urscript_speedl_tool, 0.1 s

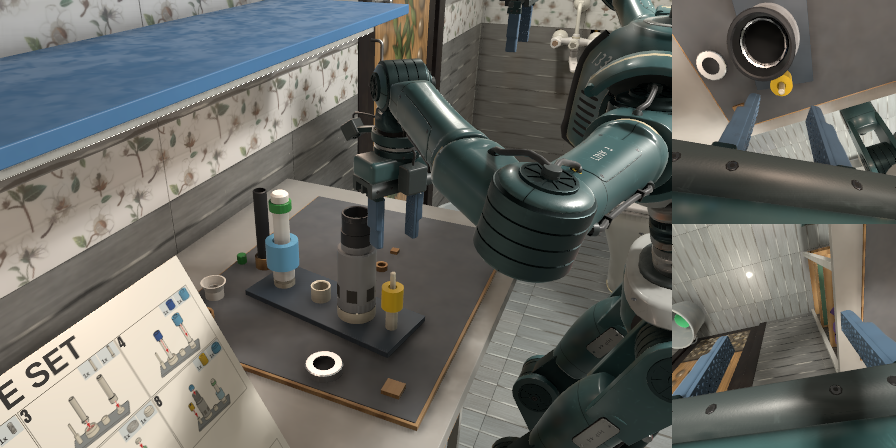R 372 236 1282, 0 100 0, -45 0 -89, 110. L 77 397 745, -1 100 0, 86 0 50, 49. Base. Camera 1427, -1 46 89, 100 1 0

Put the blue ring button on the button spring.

speedl(in_tool([0.000, 0.000, 0.000, 0.00, 0.00, 0.00]), a=5) # right
rq_move(0) # right
speedl(in_tool([0.088, 0.049, -0.135, -0.03, -0.01, -0.56]), a=5) # left
rq_move(138) # left
set_base([0.000, 0.000, 0.00])
